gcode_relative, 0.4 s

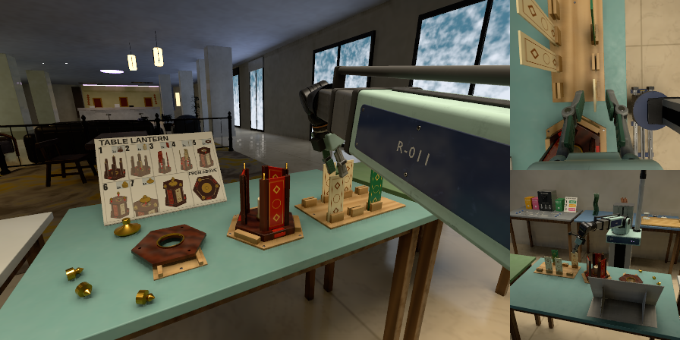R 612 -308 176, 0 -41 -91, -100 0 0, 36. Camera 102 209 365, 87 -42 -26, -43 -90 -2

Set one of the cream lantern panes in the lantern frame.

G91 G1 X-0.2 Y-4.9 Z-21.7
